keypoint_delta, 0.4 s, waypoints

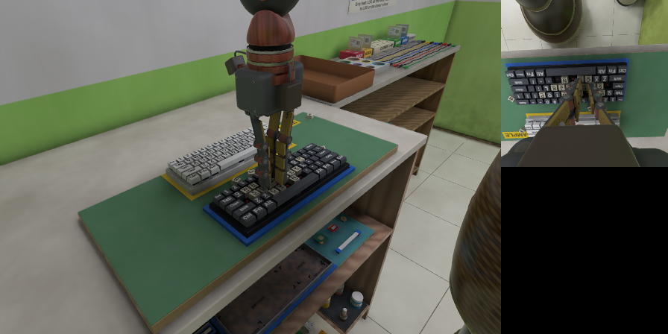R 24 289 425, 0 100 0, -74 0 -67, 14. Camera 364, -2 54 84, 100 3 0

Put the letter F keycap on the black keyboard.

R501505500495500497502500504
